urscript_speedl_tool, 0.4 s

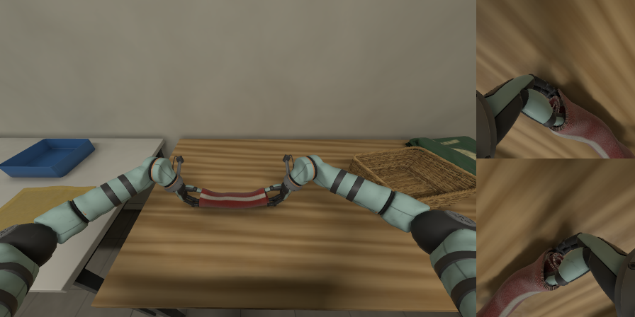R 98 502 377, -92 40 0, 40 92 -3, 40, tips 13 13 105, 18 65 105, 4 67 105. L -132 506 376, 91 41 2, 41 -91 4, 35, tips 13 -15 104, 17 -63 105, 3 -64 105. Base. Head 0 30. Camera 543, 0 64 77, 100 0 0

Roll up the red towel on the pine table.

speedl(in_tool([0.001, 0.006, -0.025, 0.00, 0.00, 0.00]), a=5) # right
rq_move(193) # right
set_thumb([-0.001, 0.010, 0.002]) # right
set_index([0.000, -0.012, 0.000]) # right
set_middle([-0.001, -0.017, 0.000]) # right
speedl(in_tool([0.001, -0.008, -0.030, 0.00, -0.02, 0.01]), a=5) # left
rq_move(141) # left
set_thumb([0.000, 0.000, 0.000]) # left
set_index([0.000, 0.000, 0.000]) # left
set_middle([0.000, 0.000, 0.000]) # left
set_base([0.000, 0.000, 0.000])
set_head([0.00, 0.00])
